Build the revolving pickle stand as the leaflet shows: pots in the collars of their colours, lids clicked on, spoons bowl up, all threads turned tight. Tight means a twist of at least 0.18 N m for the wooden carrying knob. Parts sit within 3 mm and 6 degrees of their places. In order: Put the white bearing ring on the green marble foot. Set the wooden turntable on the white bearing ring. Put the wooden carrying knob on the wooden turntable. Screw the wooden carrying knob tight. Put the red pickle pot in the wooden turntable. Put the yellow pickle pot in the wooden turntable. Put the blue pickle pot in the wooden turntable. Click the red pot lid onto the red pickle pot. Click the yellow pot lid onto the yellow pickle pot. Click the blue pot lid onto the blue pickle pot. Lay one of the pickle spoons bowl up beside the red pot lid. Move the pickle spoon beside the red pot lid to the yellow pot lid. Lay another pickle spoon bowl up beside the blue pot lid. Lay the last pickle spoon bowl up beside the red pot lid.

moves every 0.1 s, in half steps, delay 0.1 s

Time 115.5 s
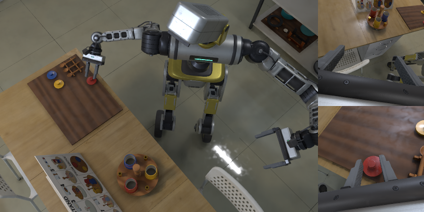C564 R410868469478564427404501529037e493820511 L600785341424564491485496599110e665786404

R500516494
R501506499
hold
R500500500500500500464
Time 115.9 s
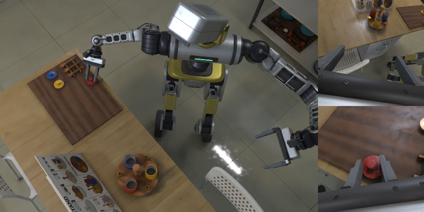C564 R410870468478564427404500529037e493821510 L600785341424564491485496599110e665786404

hold
hold
hold
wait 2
R502484496
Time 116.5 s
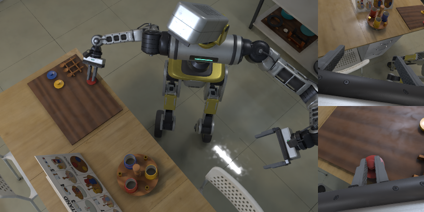C564 R410870468478564427404500529017e493821510 L600785341424564491485496599110e665786404

R504470486
R511466461
R521468433500498500500e514506495
R529468407500492500500e510512491
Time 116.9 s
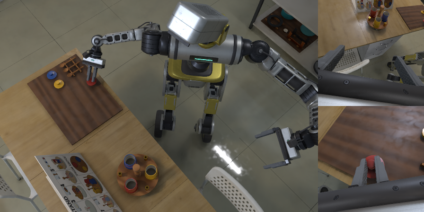C564 R413864460478565427404500529017e496821511 L600785341424564491485496599110e665786404

R536466390499486501500e501512489
R540468383499480501500e485512486
R543472383499476499500
R543474383499472499500
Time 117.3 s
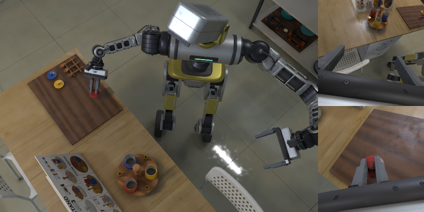C564 R421857435488564424401500515017e493823508 L600785341424564491485496599110e665786404

R543474383500470500500
R543476383500470500500
R545476385500468500500e433522455
R546478386500468500500
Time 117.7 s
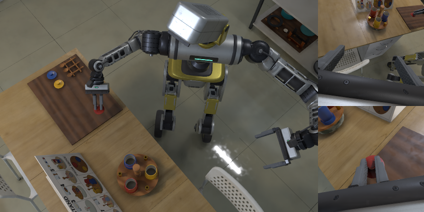C564 R431852410506565424400500492017e479827501 L600785341424564491485496599110e665786404

R547478385500470500500
R547478385500470500500
R546480386499468499500
R546482386499470499500e434506406
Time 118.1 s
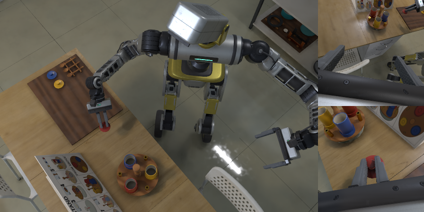C564 R441847384524565428405501469017e462830485 L600785341424565491485496599110e665786404

R547482388499470501500e443504398
R550482388499470501500e451496391
R550484388500470500500e460490383
R550486388499470499500e471488378
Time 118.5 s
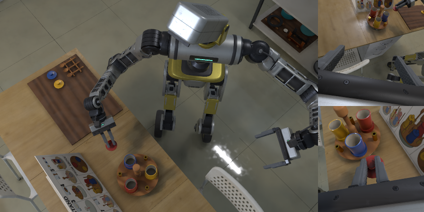C564 R452844360539565435414500448017e451829462 L600785341424565491485497599110e665786404

R553488388499470499500e488486376
R556490388499476499500e505484377
R558492391499482501500e519482383
R559500404499488501500e531486403
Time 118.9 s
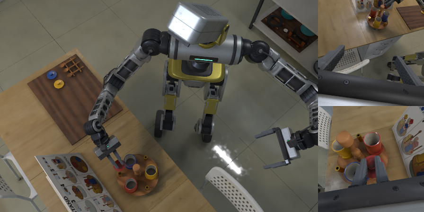C564 R463842336551565443425500434017e451825435 L600785341424565491485496599110e665786404

R557506420499494499500
R546510443499498499500
R532508466
R516504485
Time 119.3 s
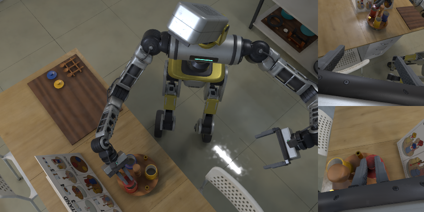C564 R473844323552565445427500431017e457823423 L600785341424565491485496599110e665786404

hold
R501500499
hold
hold
R501506501
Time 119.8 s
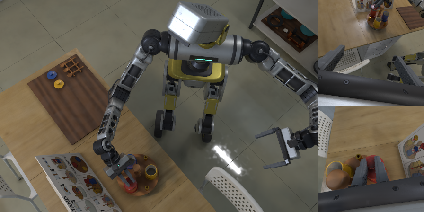C564 R474844323552565444427500431017e458824423 L600785341424564491485496599110e665786404

R501510501
R503514500500500497500
R501512499
R500510500500500500500
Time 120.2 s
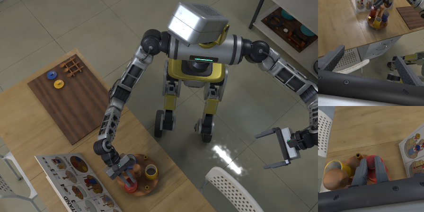C564 R474846323553564444427501431017e458824423 L600785341424564491485496599110e665786404

R500510500
R500510500
R500514500
R500518500
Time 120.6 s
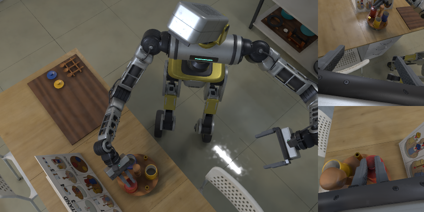C564 R474847323553564444427500431017e458824423 L600785341424564491485497599110e665786404

R500522500
R501526501
R501528501
hold
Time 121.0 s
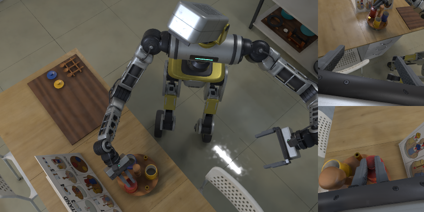C564 R474847323553562443427500431017e458825423 L600785342424564491485497599110e665786404

hold
R501522501
R501516501
R501512501
R501508501
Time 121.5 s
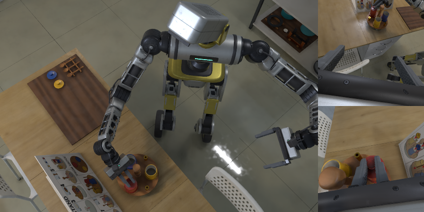C564 R474847323553563443427500431017e458825424 L600785341424564491485497599110e665786404

hold
hold
R500500500500500500500
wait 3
R500500500500500500515
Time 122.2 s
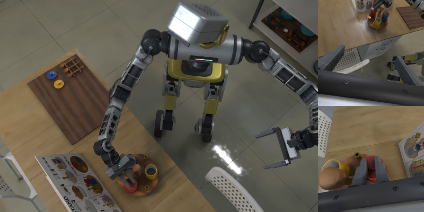C564 R474847323553563444427500431017e458825424 L600785341424564491485496599110e665786404

hold
hold
hold
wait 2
R486500515503500500500
